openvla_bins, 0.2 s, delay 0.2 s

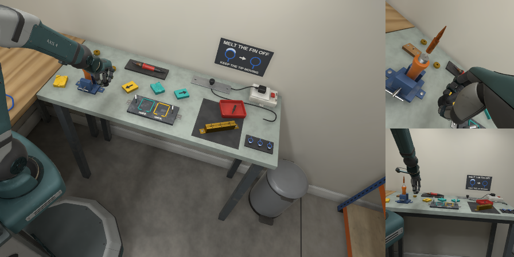R -354 -187 1047, -14 59 79, 37 -71 60, 20, tips 16 30 123, 24 66 125, 6 66 125. Base. Camera 860, 14 -60 -79

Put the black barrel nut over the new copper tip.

122 101 104 129 124 123 14 128 128 128 128 128 128 128 128 128 128 128 128
